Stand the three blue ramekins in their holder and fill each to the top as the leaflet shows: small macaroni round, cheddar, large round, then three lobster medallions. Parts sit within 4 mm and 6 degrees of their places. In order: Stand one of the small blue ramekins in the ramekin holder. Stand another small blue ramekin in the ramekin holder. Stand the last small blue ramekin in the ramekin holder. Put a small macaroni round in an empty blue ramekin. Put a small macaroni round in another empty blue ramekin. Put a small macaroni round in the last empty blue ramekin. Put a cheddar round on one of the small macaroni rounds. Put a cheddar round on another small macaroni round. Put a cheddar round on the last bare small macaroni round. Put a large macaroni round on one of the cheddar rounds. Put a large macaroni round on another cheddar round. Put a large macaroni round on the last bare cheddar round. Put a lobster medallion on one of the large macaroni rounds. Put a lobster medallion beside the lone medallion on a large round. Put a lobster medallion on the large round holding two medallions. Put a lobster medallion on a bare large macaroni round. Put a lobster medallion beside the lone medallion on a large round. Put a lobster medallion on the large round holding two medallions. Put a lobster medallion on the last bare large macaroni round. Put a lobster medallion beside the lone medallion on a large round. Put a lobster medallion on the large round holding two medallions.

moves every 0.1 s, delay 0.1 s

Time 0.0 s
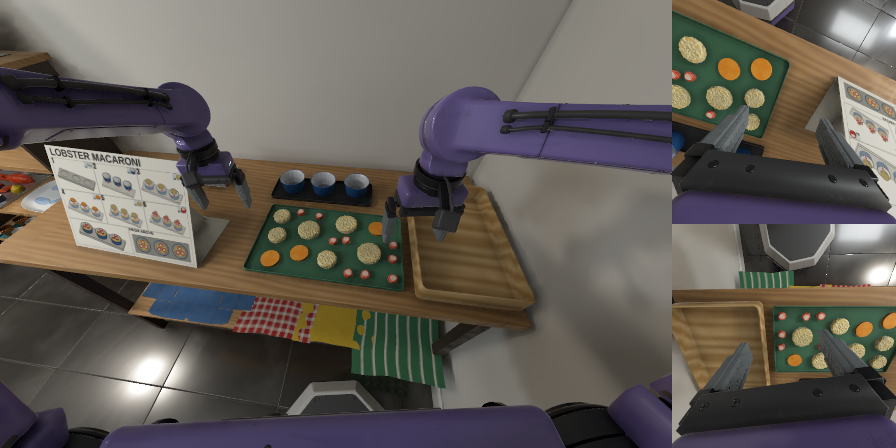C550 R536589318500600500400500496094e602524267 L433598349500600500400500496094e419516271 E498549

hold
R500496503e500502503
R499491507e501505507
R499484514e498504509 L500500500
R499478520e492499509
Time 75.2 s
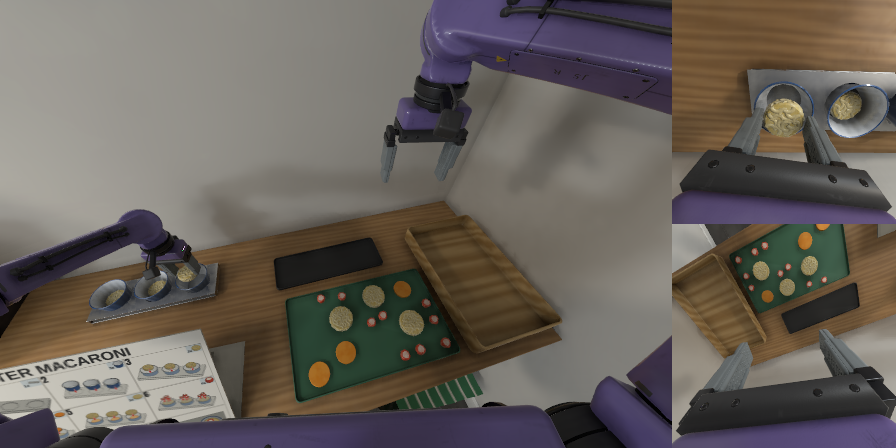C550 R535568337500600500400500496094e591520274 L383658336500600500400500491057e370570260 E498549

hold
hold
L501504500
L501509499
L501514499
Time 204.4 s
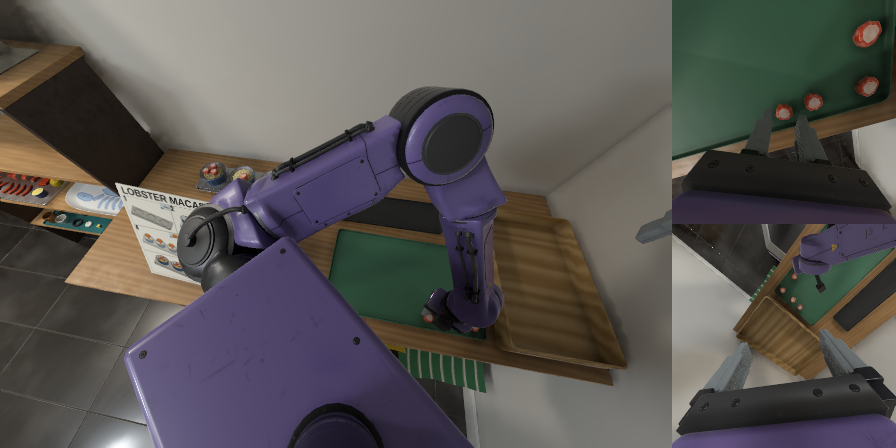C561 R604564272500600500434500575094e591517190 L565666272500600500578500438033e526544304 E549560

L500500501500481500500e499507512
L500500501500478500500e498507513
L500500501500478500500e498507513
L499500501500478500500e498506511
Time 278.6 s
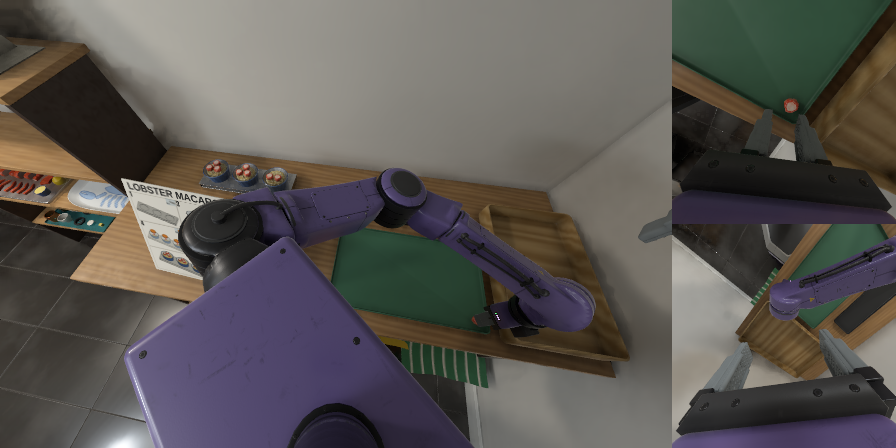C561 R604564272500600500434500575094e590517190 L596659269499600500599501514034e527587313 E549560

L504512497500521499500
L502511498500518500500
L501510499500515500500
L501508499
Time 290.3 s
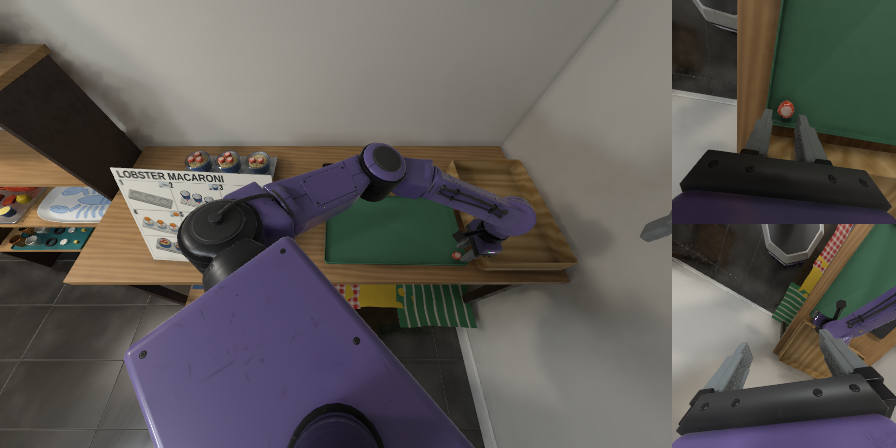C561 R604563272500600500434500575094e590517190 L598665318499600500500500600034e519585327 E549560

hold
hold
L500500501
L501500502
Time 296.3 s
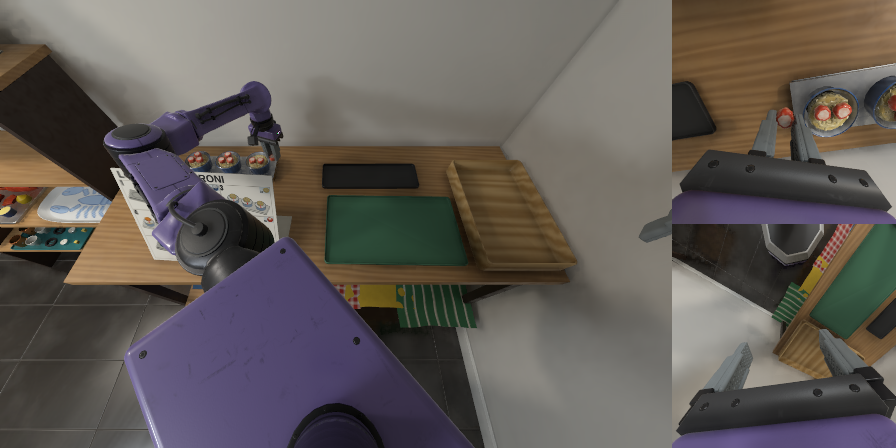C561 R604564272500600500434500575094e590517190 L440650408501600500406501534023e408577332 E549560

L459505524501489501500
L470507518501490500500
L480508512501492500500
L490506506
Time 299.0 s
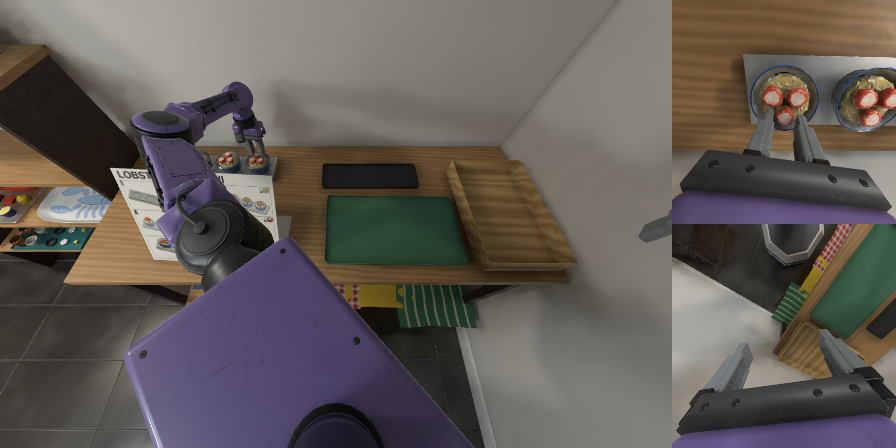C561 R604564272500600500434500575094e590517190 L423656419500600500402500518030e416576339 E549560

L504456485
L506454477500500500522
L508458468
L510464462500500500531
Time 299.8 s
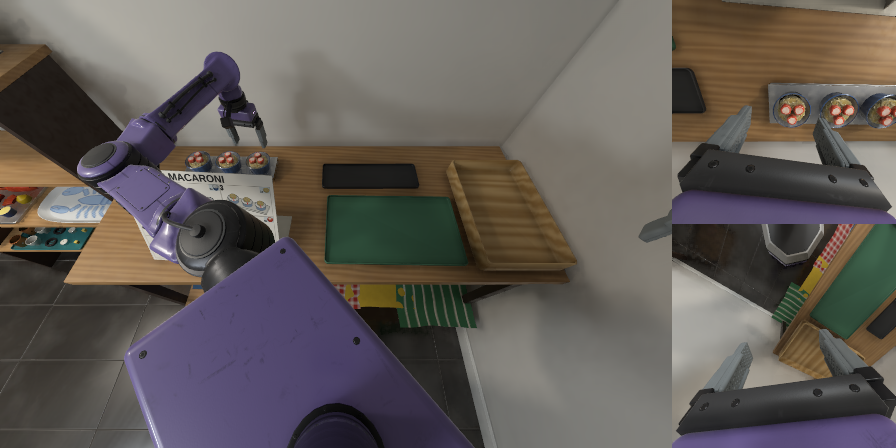C561 R604564273500600500434500575094e590517190 L428630401500600501402499518094e400580321 E549560

L504498488
L502499495
hold
hold
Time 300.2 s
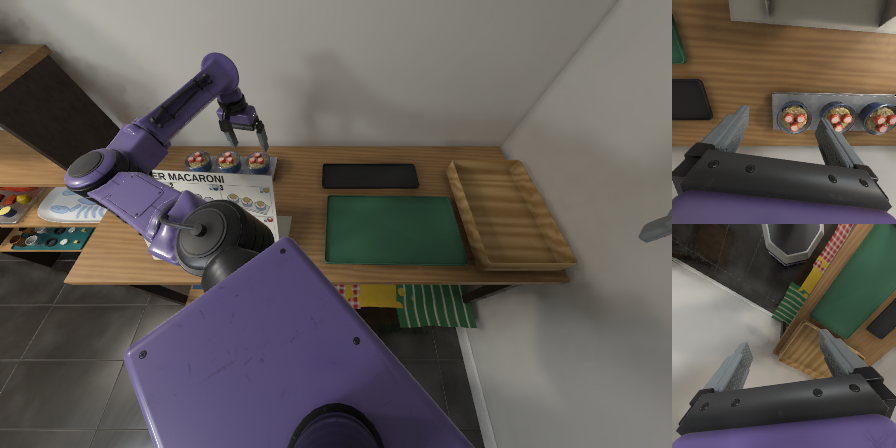C561 R604564272500600500434500575094e590517190 L430628395500600500402500518094e398580317 E549560

hold
hold
hold
hold
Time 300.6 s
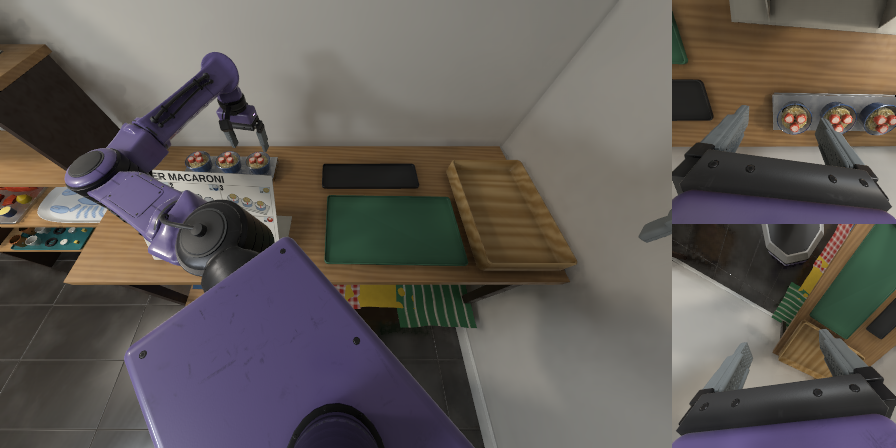C561 R604564272500600500434500575094e590517190 L430628395500600500402500518094e398580317 E549560

hold
hold
hold
hold
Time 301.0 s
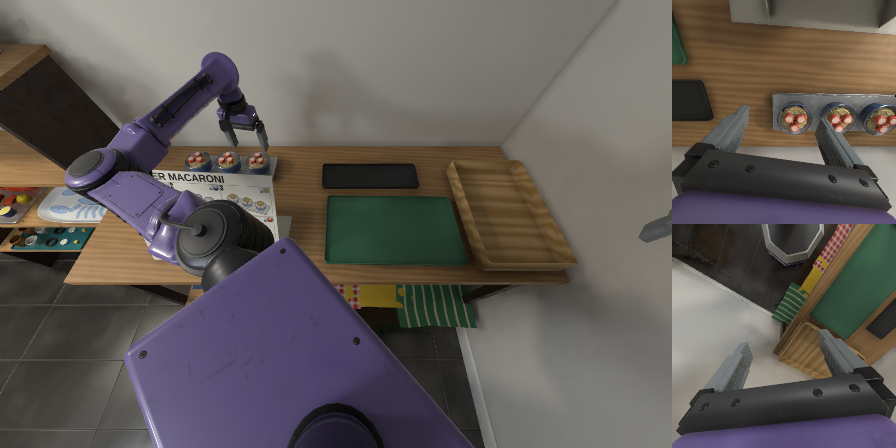C561 R604564272500600500434500575094e590517190 L430628395500600500402500518094e398580317 E549560

done
